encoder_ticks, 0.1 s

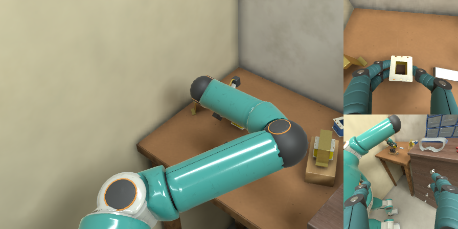R joints 60 97 -7 132 -35 47 -117, 365 -101 216, 5 89 -45, 97 -14 -18, 126, tips 0 -75 146, 12 74 147, -12 74 147. L joints 127 35 110 118 -59 -75 2, 364 660 30, 43 41 -81, 70 -71 1, 36, tips 0 28 145, 12 -26 146, -12 -26 147. Torso joints 364. Base. Camera 239 -332 945, -5 75 -66, 99 -2 -10
2735,3153,1971,3553,1650,2587,721,126,0,-75,146,12,74,147,-12,74,147,3487,2451,3301,3386,1373,1200,2067,36,0,28,145,12,-26,146,-12,-26,147,364,0,0,2048

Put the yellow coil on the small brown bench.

2732,3153,1973,3553,1651,2587,719,126,0,-75,146,12,74,147,-12,74,147,3479,2452,3312,3386,1382,1202,2062,22,0,-6,130,12,2,135,-12,2,136,364,0,0,2048
